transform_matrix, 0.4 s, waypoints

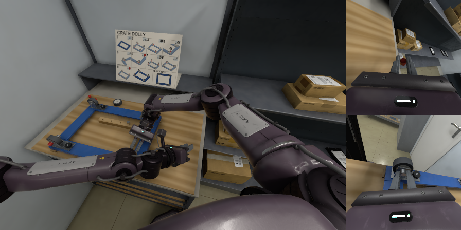R 453 56 81, -60 66 -46, 52 75 41, 16. L 364 -184 139, 30 -81 -50, -65 -56 52, 17. Base. Camera 132 -27 641, 63 -23 -74, -34 -94 0
right matrix: -0.611 0.516 -0.600 0.453 -0.008 0.755 0.656 0.056 0.792 0.406 -0.457 0.081; gripper: 0.016
left matrix: 0.700 -0.647 0.301 0.364 -0.170 -0.561 -0.810 -0.184 0.693 0.516 -0.503 0.139; gripper: 0.017
base: 0.000 0.000 0.000

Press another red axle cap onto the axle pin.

right matrix: -0.609 0.517 -0.602 0.452 -0.009 0.754 0.657 0.057 0.793 0.406 -0.455 0.081; gripper: 0.000
left matrix: 0.941 -0.178 0.287 0.368 0.113 -0.637 -0.763 -0.131 0.319 0.750 -0.580 0.145; gripper: 0.000
